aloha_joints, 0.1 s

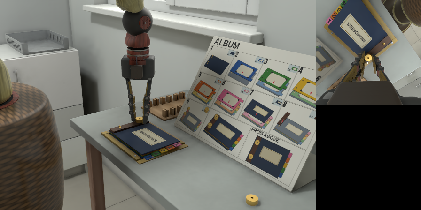R joints 6 7 46 105 0 22 128, 454 -40 46, 0 0 -100, -72 69 0, 22. Torso joints 201. Base. Camera -108 -814 452, 59 72 -37, 77 -63 0
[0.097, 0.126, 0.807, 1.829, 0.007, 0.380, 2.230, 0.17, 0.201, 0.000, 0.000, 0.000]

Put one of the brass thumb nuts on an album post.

[0.098, 0.131, 0.808, 1.828, 0.009, 0.375, 2.734, 0.26, 0.200, 0.000, 0.000, 0.000]
